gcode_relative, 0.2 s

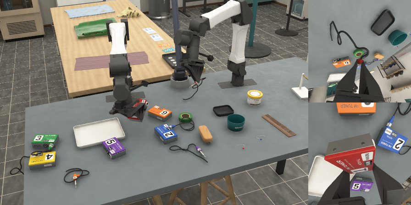R 376 -279 79, 9 11 -99, 62 77 14, 60. L 230 28 139, 46 -20 -87, 83 44 34, 12. Camera 1529 -363 831, -85 12 -51, 17 99 -4

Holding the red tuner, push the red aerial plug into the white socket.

T1 G91 G1 X-23.7 Y35.5 Z3.1 A4.5 B3.2 C5.6 S49.7
T2 G91 G1 X0.7 Y1.3 Z6.1 A3.1 B-2.5 C-7.2 S1.6
